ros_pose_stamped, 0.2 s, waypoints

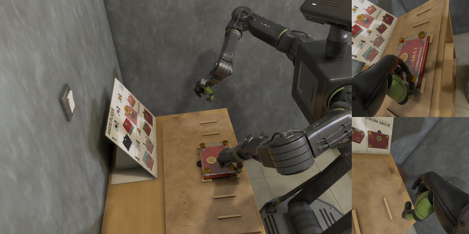R 442 -302 130, 1 0 -100, 64 -77 1, 21, tips 17 22 106, 17 72 108, 7 43 74, -10 41 65, -21 39 60. L 389 74 42, 0 0 -100, -62 78 0, 9, tips 18 -30 106, 18 -63 108, 6 -45 63, -10 -43 55, -22 -42 51. Base. Camera 550 970 992, 2 -80 -59, -99 6 -11
right_pose: {position: {x: 0.4423, y: -0.3023, z: 0.1302}, orientation: {x: 0.941, y: 0.339, z: 0.002, w: 0.003}}
right_gripper: {position: 0.0207}
right_thumb: {thumb_x: 0.0170, thumb_y: 0.0222, thumb_z: 0.1063}
right_index: {index_x: 0.0165, index_y: 0.0724, index_z: 0.1079}
right_middle: {middle_x: 0.0067, middle_y: 0.0434, middle_z: 0.0736}
right_ring: {ring_x: -0.0101, ring_y: 0.0407, ring_z: 0.0654}
right_little: {little_x: -0.0215, little_y: 0.0390, little_z: 0.0595}
left_pose: {position: {x: 0.3888, y: 0.0742, z: 0.0419}, orientation: {x: 0.328, y: -0.945, z: 0.001, w: 0.001}}
left_gripper: {position: 0.0092}
left_thumb: {thumb_x: 0.0177, thumb_y: -0.0298, thumb_z: 0.1065}
left_index: {index_x: 0.0177, index_y: -0.0627, index_z: 0.1079}
left_middle: {middle_x: 0.0061, middle_y: -0.0453, middle_z: 0.0629}
left_ring: {ring_x: -0.0098, ring_y: -0.0434, ring_z: 0.0555}
left_little: {little_x: -0.0218, little_y: -0.0419, little_z: 0.0509}
base: {forward: 0.0000, left: 0.0000, turn_left: 0.000}

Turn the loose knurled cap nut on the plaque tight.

right_pose: {position: {x: 0.4426, y: -0.3023, z: 0.1302}, orientation: {x: 0.941, y: 0.339, z: 0.002, w: 0.003}}
right_index: {index_x: 0.0164, index_y: 0.0724, index_z: 0.1079}
right_middle: {middle_x: 0.0067, middle_y: 0.0439, middle_z: 0.0731}
right_ring: {ring_x: -0.0101, ring_y: 0.0407, ring_z: 0.0655}
right_little: {little_x: -0.0212, little_y: 0.0391, little_z: 0.0595}
left_pose: {position: {x: 0.3887, y: 0.0737, z: 0.0420}, orientation: {x: 0.335, y: -0.942, z: 0.000, w: 0.005}}
left_gripper: {position: 0.0057}
left_thumb: {thumb_x: 0.0182, thumb_y: -0.0308, thumb_z: 0.1060}
left_index: {index_x: 0.0182, index_y: -0.0607, index_z: 0.1074}
left_middle: {middle_x: 0.0061, middle_y: -0.0454, middle_z: 0.0629}
left_ring: {ring_x: -0.0100, ring_y: -0.0437, ring_z: 0.0552}
left_little: {little_x: -0.0211, little_y: -0.0410, little_z: 0.0515}
base: {forward: -0.0001, left: 0.0003, turn_left: 0.000}
